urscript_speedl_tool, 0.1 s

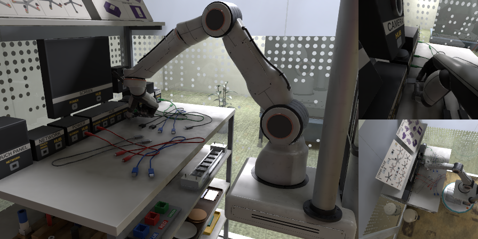R -214 405 1322, -39 88 26, 55 0 83, 0, tips 25 50 155, 26 81 158, 9 62 105, -14 57 94, -30 56 84. Base. Camera 415, 0 30 95, 100 1 0

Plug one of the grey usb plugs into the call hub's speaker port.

speedl(in_tool([0.000, 0.000, 0.000, 0.00, 0.00, 0.00]), a=5)
rq_move(255)
set_thumb([0.000, -0.026, -0.008])
set_index([0.003, 0.023, -0.008])
set_middle([0.000, 0.000, 0.000])
set_ring([0.000, 0.000, 0.000])
set_little([0.000, 0.000, 0.000])
set_base([0.000, 0.000, 0.00])
